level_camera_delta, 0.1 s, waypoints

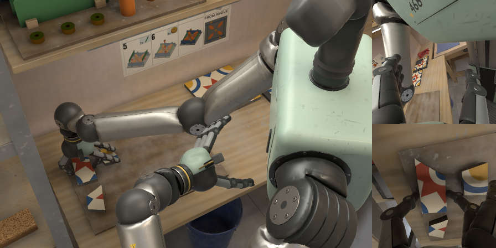R -311 1159 871, 1 100 1, 92 -2 40, 53, tips 0 -39 145, 23 102 129, 0 32 147, -23 101 130. L 108 819 657, 73 25 63, 42 56 -71, 126, tips 0 76 145, 23 -74 147, 0 -74 147, -23 -74 147. Camera 1190, 0 74 67, 100 0 0

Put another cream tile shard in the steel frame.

R499500499500501501483t500507499i500498503m500492498r500498501 L499500500500499500500
